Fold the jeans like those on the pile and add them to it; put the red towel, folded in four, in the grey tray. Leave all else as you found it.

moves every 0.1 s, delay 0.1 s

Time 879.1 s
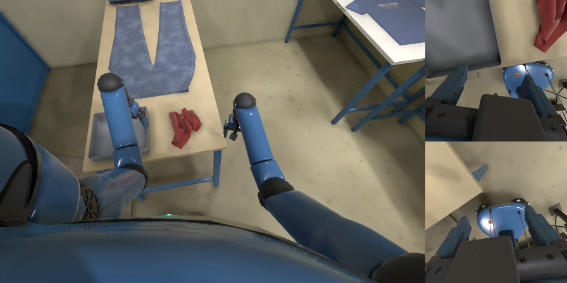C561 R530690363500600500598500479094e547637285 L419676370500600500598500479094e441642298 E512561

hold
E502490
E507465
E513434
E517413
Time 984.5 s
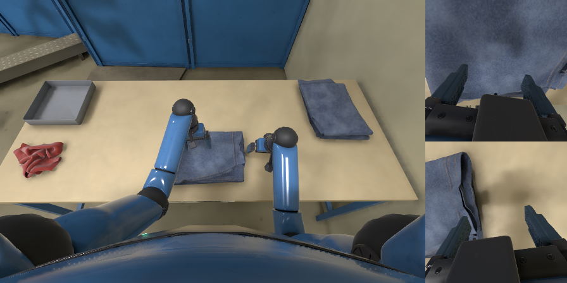C560 R551687349489594531599511500091e556651254 L484688353516598490599484500094e457644283 E500560

R466505500504500503500 L458506495498500500500
R469506499504500503500 L460507495498500500500
R473505500504500503500 L465506496498500500500
R478504500503500502500 L471506496498501500500
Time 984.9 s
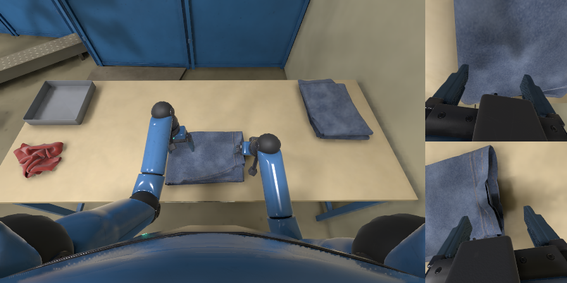C560 R537690349486592537599515500091e556651250 L466691351516598486599484501091e452645280 E500560

R485503500502500501500 L479505497
R493502500 L489502498499500500500
hold
hold
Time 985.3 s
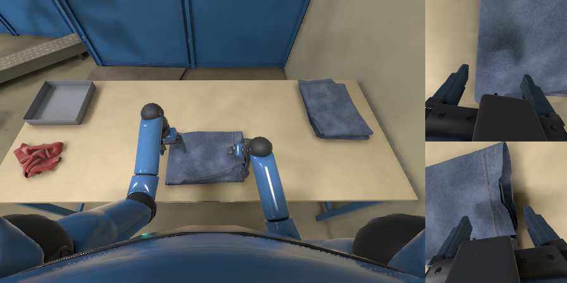C560 R531691349485591539599516500091e556651249 L459692350517597484599483501091e449645280 E500560

hold
hold
R500502500 L501502500499500500500
R499505501 L501505500498500500500
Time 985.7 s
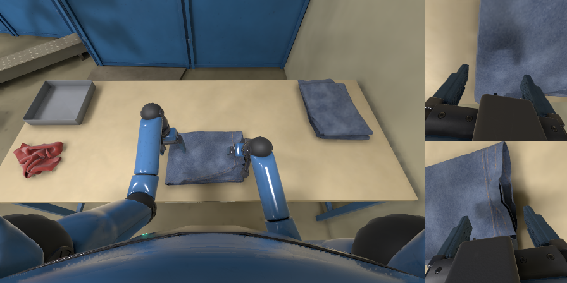C560 R531691349485591539599516500091e556651249 L459693350517597484599483501091e449645280 E500560

R499508502 L501507499496501500500
R499509502 L502508499495501501500
R498511502 L502509499494501501500
R498512502 L502510499494501500500
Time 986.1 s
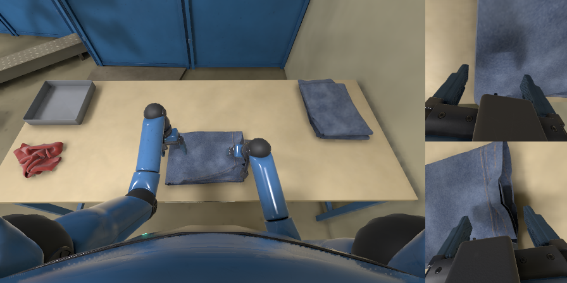C560 R531694350485591539599516500091e556651249 L460696350516596478599484501091e449644282 E500560

R499513502 L501511499493501500500
R499513502 L501511499493501500500
R499512502 L501510499494501500500
R499510502 L500509499494501500500
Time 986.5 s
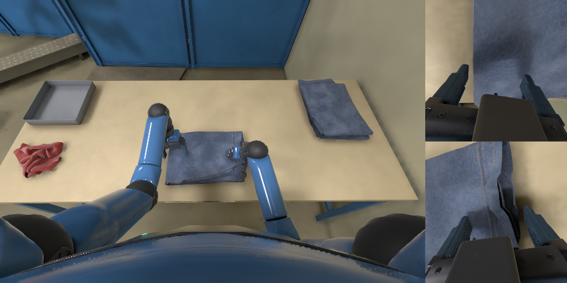C560 R530700351485591539599516500091e556651250 L460701349515593468599484501091e449642288 E500560

R499508501 L500507499495501500500
R499505501 L500505499497501500500
R500502500
R500501500
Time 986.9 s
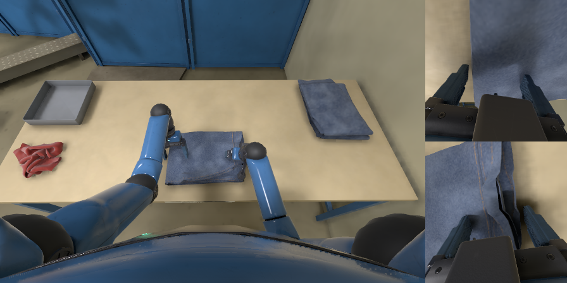C560 R530704352485591539599516500091e556651250 L460704349515591461599484500090e449640292 E500560

hold
hold
hold
R500501500 L500502500
R500503500 L500503500
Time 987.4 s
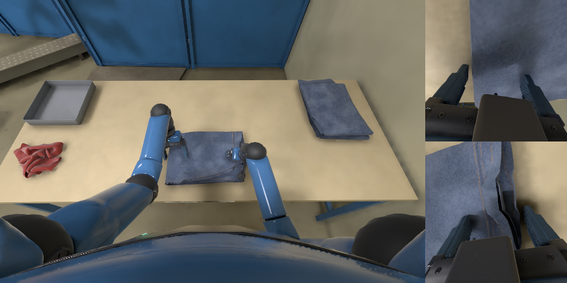C560 R530704352485591539599516500091e556651251 L460704349515591462599484500090e449640292 E500560

R500504500 L500503500
R500503500 L500503500
R500503500
R500503500 L500502499
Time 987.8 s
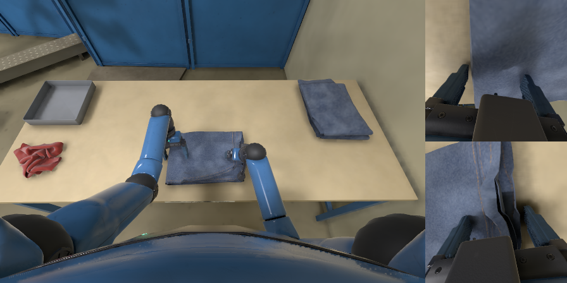C560 R530705352484591539599517501091e556651251 L460705349515591462599484500091e449639293 E500560

hold
R500503500499500500500 L500502500
L500502500
R500504500
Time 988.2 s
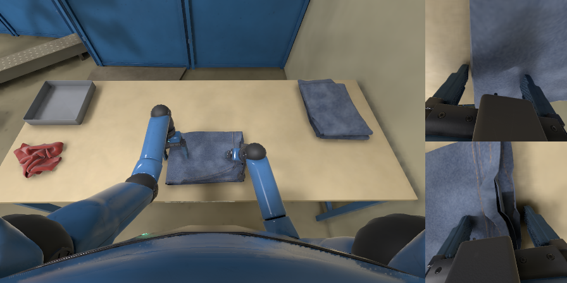C560 R530705352485591539599517500091e556651251 L460705349515591462599483500091e449639293 E500560

hold
L500502500
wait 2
R500503500500500501493 L500502499499500501493
R499503500 L502502499499500500500
R497504500499500502500 L503502500
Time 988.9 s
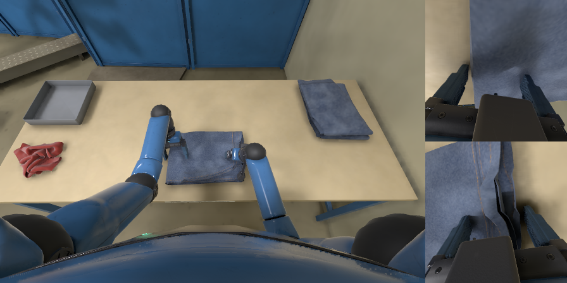C560 R530705352484591539599517501091e556651251 L460705349515591461599483501091e449639293 E500560

R496504500 L504502500499500499493
R494504500500500503500 L504502500499500498493
R494503500500500503493 L503503500500500498493
R493503500499500504500 L503503500500500498493
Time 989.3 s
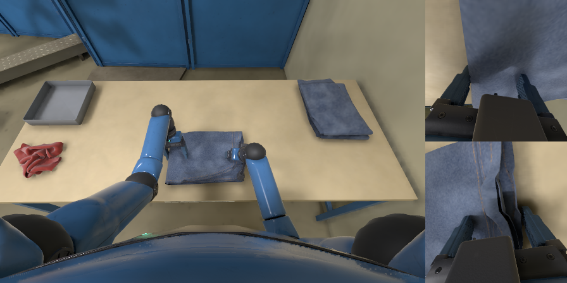C560 R528705352483590539598519500079e555651251 L462705350518590461598481501074e449639294 E500560

R494503500499500504493 L503503500500500498500
R494504500500499504500 L504504500500500498493
R495504501500499504493 L505504499500500497500
R494504501500500505500 L505504499500500496493
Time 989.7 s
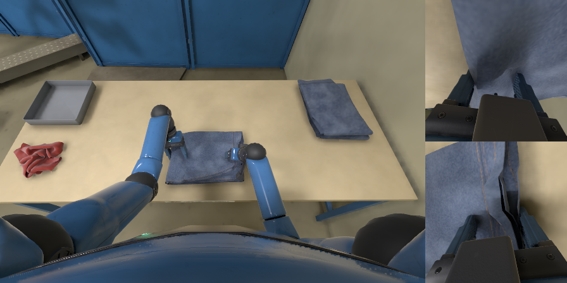C560 R527705352480590539598522500072e556651251 L463705350520590461598478501065e449639294 E500560

R494503501500500505493 L505504500499500495500
R493504501500499506500 L505504500499501495493
R494504501499499506493 L506504500500501495500
R493504501499500505500 L506504500500500496493
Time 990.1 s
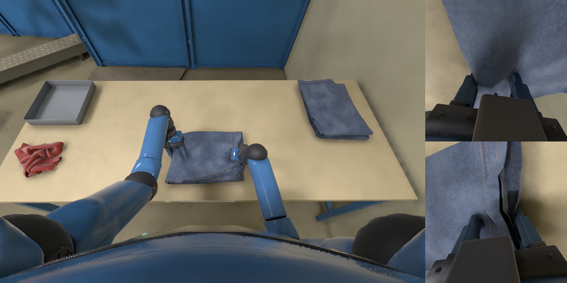C560 R526705352475588539596527500059e556651251 L464705350525589461596473500053e449639295 E500560

R494504501500500503493 L507504500
R493504501 L506504499500500498493
R494503501500499502493 L506504499
R494503501 L505503499499500499493
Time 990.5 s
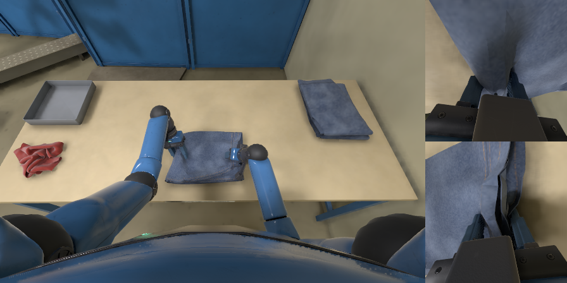C560 R523705352471587539595531500041e556651251 L466705350528588461595470500042e449639294 E500560

R496503501500500500493 L505503499
R496503501 L505504499500500500493
R497504500499500500493
L502504499500500500493
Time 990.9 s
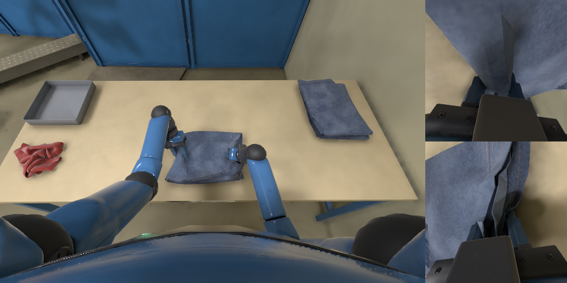C560 R522705352471587539595532500036e556651251 L468705350529587461595469500033e449639294 E500560

R499504500499500500493
hold
R500504500500500499493 L501504499
L501504499499500501493
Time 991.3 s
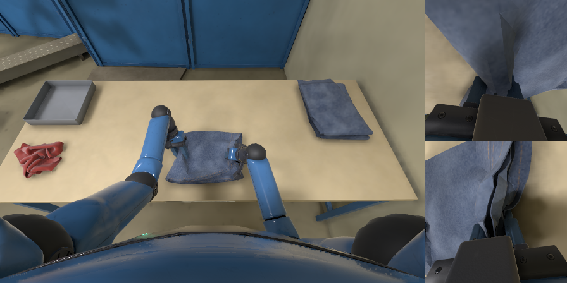C560 R522705352470587539595533500029e556651251 L468705350529587461595468500030e449639294 E500560

R500504500499500499493
hold
hold
L500504499500500501493
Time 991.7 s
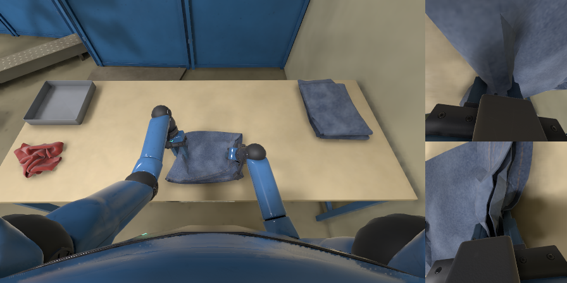C560 R522704352470587539595532501025e556651251 L468705350529587461595469500029e449639295 E500560

R500504500499500500493
hold
hold
R501504500
R501504500500500499493
